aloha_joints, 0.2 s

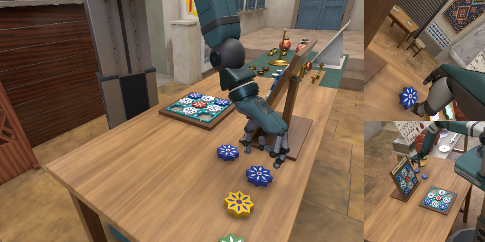R joints -6 86 70 -14 -7, 692 80 73, 4 -7 -100, 98 21 2, 37, tips 15 11 124, 15 83 126, 7 44 74. Torso joints 935. Base. Camera 954 -259 392, -77 41 -49, 48 87 -4
[-0.110, 1.495, 1.226, -0.249, -0.129, 0.38, 0.015, 0.011, 0.124, 0.015, 0.083, 0.126, 0.007, 0.044, 0.074, 0.935, 0.000, 0.000, 0.000]

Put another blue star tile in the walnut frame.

[-0.111, 1.541, 1.178, -0.246, -0.128, 0.39, 0.015, 0.011, 0.124, 0.015, 0.082, 0.126, 0.007, 0.044, 0.073, 0.935, 0.000, 0.000, 0.000]
